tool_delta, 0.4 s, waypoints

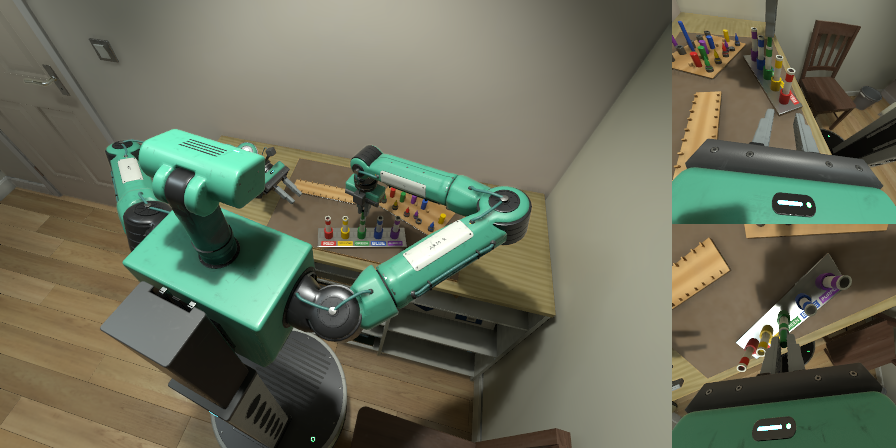R 76 882 708, 0 100 0, 84 0 -54, 10. L -151 910 794, 74 44 -51, -56 0 -83, 30. Base. Camera 1044, -1 80 60, 100 1 0

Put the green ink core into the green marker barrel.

R499500523501501500498 L500500500500501500500 B500500500
